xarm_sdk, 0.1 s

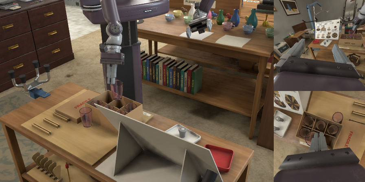R 453 -239 193, 38 -26 -89, -54 -84 2, 5. L 349 252 303, 83 -56 -7, -54 -76 -37, 94. Base. Camera 1592 -537 796, -82 30 -49, 37 93 -5
right.set_servo_cartesian([452.8, -238.8, 192.8, 178.8, -27.2, -32.0])
right.set_gripper_position(46)
left.set_servo_cartesian([349.0, 252.1, 303.2, -100.8, -67.8, -113.9])
left.set_gripper_position(850)
base.move(0.0, 0.0, 0.0)

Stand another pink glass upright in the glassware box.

right.set_servo_cartesian([452.5, -236.6, 180.6, 179.9, -27.3, -33.0])
right.set_gripper_position(26)
left.set_servo_cartesian([348.9, 252.2, 303.3, -100.7, -67.8, -114.0])
base.move(0.0, -0.1, 0.0)
